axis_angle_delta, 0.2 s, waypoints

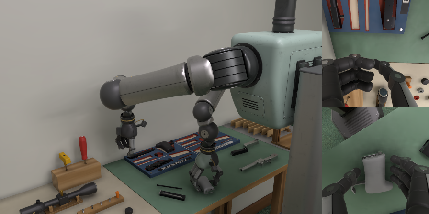R 274 78 29, 1 -1 -100, 39 92 0, 61, tips 0 -40 145, 23 38 146, 0 38 146, -23 39 146. L 567 258 106, 0 -1 -100, -100 4 0, 0, tips 0 0 145, 23 -11 108, 0 -11 108, -23 -11 109. Base. Camera -517 913 739, 75 -58 -32, -61 -79 0

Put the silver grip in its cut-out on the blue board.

right position: 0.0 0.1 -0.6; rotation: 0.78 -0.16 -0.60 0.2; gripper: 5.7; thumb: 0.0 0.4 0.0; index: 0.0 -0.3 0.0; middle: 0.0 -0.3 0.0; ring: 0.0 -0.3 0.0
left position: 0.0 0.0 0.0; rotation: -0.13 0.68 -0.72 0.2; thumb: 0.0 0.0 0.0; index: 0.0 0.0 0.0; middle: 0.0 0.0 0.0; ring: 0.0 0.0 0.0
base: 0.0 0.0 0.0
